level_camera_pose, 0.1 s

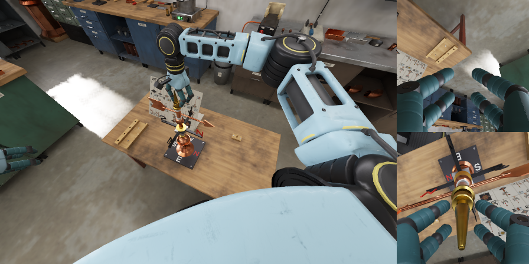R -75 396 416, 0 100 -1, -72 0 70, 31, tips 19 -24 131, 19 24 131, -19 23 131, -19 -24 131. L -524 384 146, -17 87 47, -94 0 -34, 21, tips 19 19 131, 19 -19 131, -19 -19 131, -19 19 131. Base. Camera 854, 0 84 54, 100 0 0
R481599354500600499428500570031t500500500i500500500m500500500r500500500 L369596287483587547406500466021t500500500i500500500m500500500r500500500 B500500500

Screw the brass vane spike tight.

R479599356500600500402500517031 L369596286483587547406500466021m500499500
